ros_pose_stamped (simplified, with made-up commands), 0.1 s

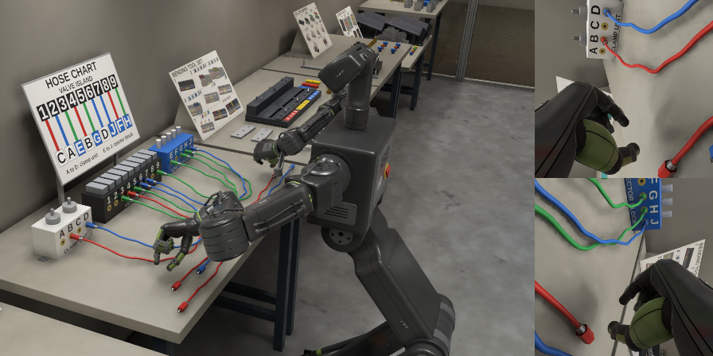R 400 -364 899, 12 -67 -73, 99 7 9, 14, tips 15 27 124, 15 67 125, 7 43 74, -10 40 66, -22 39 59. L 404 355 904, 14 66 -74, -99 11 -8, 13, tips 15 -27 124, 15 -67 125, 7 -44 74, -10 -40 66, -21 -40 60. Base. Camera -299 1544 1804, 31 -85 -43, -93 -36 5
right_pose: {position: {x: 0.3998, y: -0.3643, z: 0.8986}, orientation: {x: 0.646, y: 0.671, z: -0.215, w: 0.295}}
right_gripper: {position: 0.0135}
right_thumb: {thumb_x: 0.0150, thumb_y: 0.0266, thumb_z: 0.1245}
right_index: {index_x: 0.0148, index_y: 0.0669, index_z: 0.1250}
right_middle: {middle_x: 0.0066, middle_y: 0.0433, middle_z: 0.0740}
right_ring: {ring_x: -0.0098, ring_y: 0.0402, ring_z: 0.0662}
right_little: {little_x: -0.0215, little_y: 0.0393, little_z: 0.0592}
left_pose: {position: {x: 0.4037, y: 0.3549, z: 0.9035}, orientation: {x: -0.632, y: 0.687, z: 0.209, w: 0.292}}
left_gripper: {position: 0.0132}
left_thumb: {thumb_x: 0.0148, thumb_y: -0.0270, thumb_z: 0.1239}
left_index: {index_x: 0.0154, index_y: -0.0667, index_z: 0.1252}
left_middle: {middle_x: 0.0066, middle_y: -0.0436, middle_z: 0.0742}
left_ring: {ring_x: -0.0097, ring_y: -0.0404, ring_z: 0.0658}
left_little: {little_x: -0.0210, little_y: -0.0395, little_z: 0.0595}
base: {forward: 0.0000, left: 0.0000, turn_left: 0.000}

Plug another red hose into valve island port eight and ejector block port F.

right_pose: {position: {x: 0.4002, y: -0.3645, z: 0.8985}, orientation: {x: 0.645, y: 0.671, z: -0.216, w: 0.295}}
right_gripper: {position: 0.0134}
right_thumb: {thumb_x: 0.0151, thumb_y: 0.0264, thumb_z: 0.1245}
right_index: {index_x: 0.0145, index_y: 0.0672, index_z: 0.1250}
right_middle: {middle_x: 0.0065, middle_y: 0.0433, middle_z: 0.0740}
right_ring: {ring_x: -0.0099, ring_y: 0.0402, ring_z: 0.0655}
right_little: {little_x: -0.0212, little_y: 0.0392, little_z: 0.0589}
left_pose: {position: {x: 0.3928, y: 0.3698, z: 0.8999}, orientation: {x: -0.652, y: 0.666, z: 0.219, w: 0.290}}
left_gripper: {position: 0.0134}
left_thumb: {thumb_x: 0.0146, thumb_y: -0.0268, thumb_z: 0.1239}
left_index: {index_x: 0.0153, index_y: -0.0669, index_z: 0.1252}
left_middle: {middle_x: 0.0065, middle_y: -0.0434, middle_z: 0.0744}
left_little: {little_x: -0.0213, little_y: -0.0395, little_z: 0.0593}
